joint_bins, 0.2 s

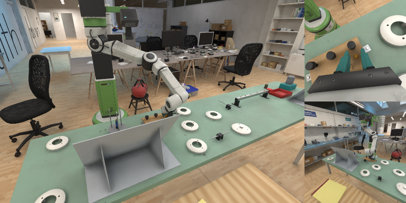R joints -66 76 120 46 -84 -95 24, 629 401 31, -64 9 -77, 14 99 0, 34. Torso joints 509. Base. Camera 1509 46 616, -86 24 -45, 27 96 0

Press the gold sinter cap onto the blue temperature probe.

129 127 128 127 128 128 129 0 128 128 128 128
